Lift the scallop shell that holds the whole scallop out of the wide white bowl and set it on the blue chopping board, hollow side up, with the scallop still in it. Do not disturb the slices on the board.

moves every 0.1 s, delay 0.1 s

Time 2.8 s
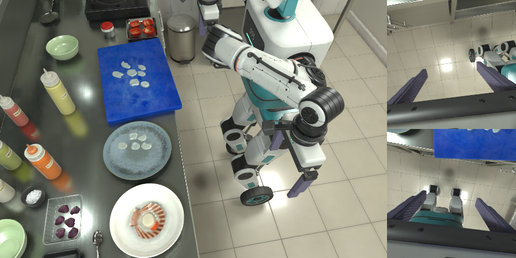C555 R514666457500600500484500599128e505610531 L561669331500600500483500599128e520615393

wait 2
L499499497499500500500
L498496493497499500500
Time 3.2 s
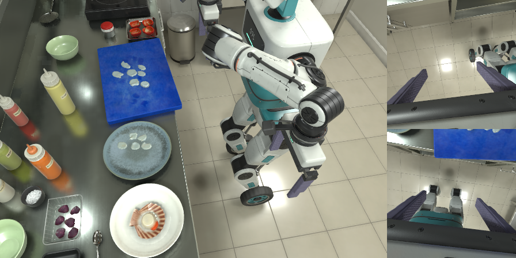C555 R514666457500600500484500599128e505610531 L561669331500600500483500599128e520615393

L496493489495498501500e497505497
L494491485494498501500e496508495
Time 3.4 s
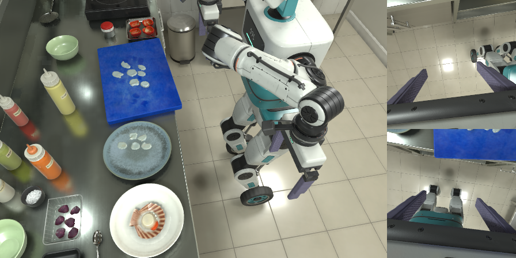C555 R514666457500600500484500599128e505610531 L561668329500600497482503598128e520615393

L493489481492498501500e496509495
L491485478490498501500e495511494
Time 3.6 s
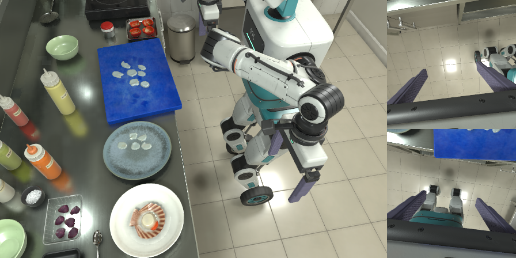C555 R514667457500600500484500599128e505610531 L559666326499600492481508598128e519616392

L489481475488499502500e494512493
L487478472487499501500e494514492
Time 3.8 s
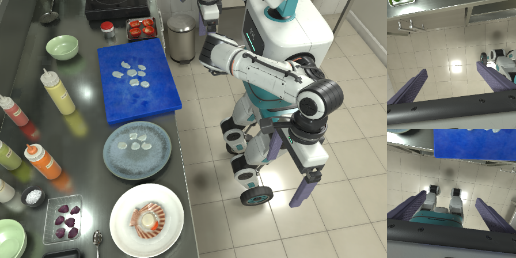C555 R514666457500600500484500599128e505610531 L557662321498599484479515597128e518619390

L484474470485499501500e494516492
L479470470484501501500e494518491
